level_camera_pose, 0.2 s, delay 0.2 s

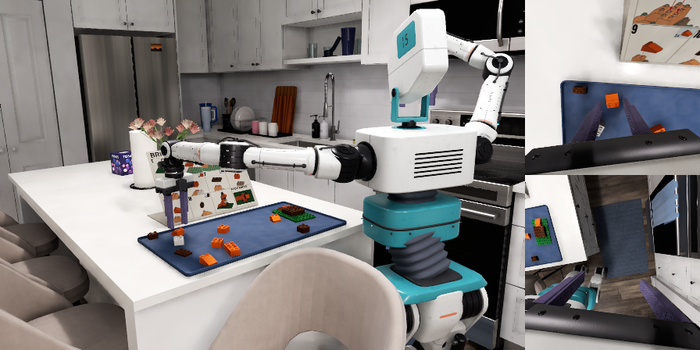R 594 104 1661, 0 100 0, 94 0 34, 128. L -305 478 1404, 0 100 0, 64 0 77, 49. Base. Camera 527, -1 22 98, 100 2 0
R649526665500600500594500534128 L424620601500600500564500577049 B500500500

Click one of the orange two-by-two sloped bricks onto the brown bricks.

L424625601500600500564500577009
